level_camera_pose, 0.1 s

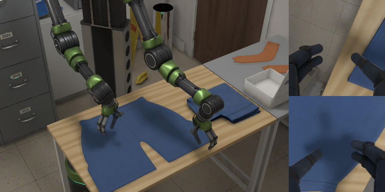R -186 1294 1395, -13 97 -20, -56 -24 -79, 49, tips 0 -34 145, 12 33 147, -12 33 147. L 269 1286 1282, 18 97 -17, -71 25 66, 49, tips 0 34 146, 12 -32 146, -12 -32 146. Base. Camera 2158, 0 62 79, 100 1 0
R454824599487597480444476421049t500500500i500500500m500500500 L567822571518597483429525566049t500500500i500500500m500500500 B500500500

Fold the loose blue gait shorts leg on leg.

R462825607487597480439477424050 L570823575520597485418525552049t500500499
